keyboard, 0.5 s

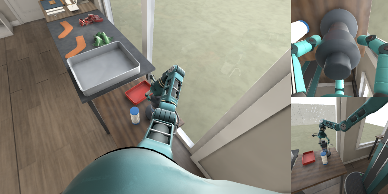R 75 710 475, 0 100 0, 100 0 -5, 84, tips 0 -51 152, 42 25 152, -44 26 152. Base. Head -14 55. Camera 875, 0 82 57, 100 0 0

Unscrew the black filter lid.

> f1 e59 x1 thumb 0 1 0 index -1 0 0 middle 2 0 0
